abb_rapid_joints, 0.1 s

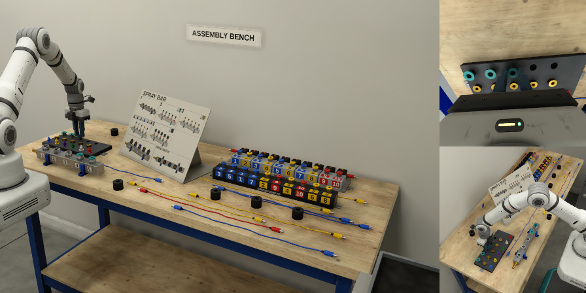R joints -22 48 87 0 45 23, 625 227 47, -1 0 -100, -2 -100 0, 24. Torso joints 547. Base. Camera -716 -1198 741, 82 43 -38, 47 -88 1
MoveAbsJ [-21.9,48.0,87.3,0.1,45.1,22.7], vmax, fine, tool0;
g_MoveTo 24.1;
Set_torso [546.9];
Set_base [0.0,0.0,0.0];

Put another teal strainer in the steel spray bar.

MoveAbsJ [-21.7,45.2,89.6,0.1,45.5,22.6], vmax, fine, tool0;
g_MoveTo 18.2;
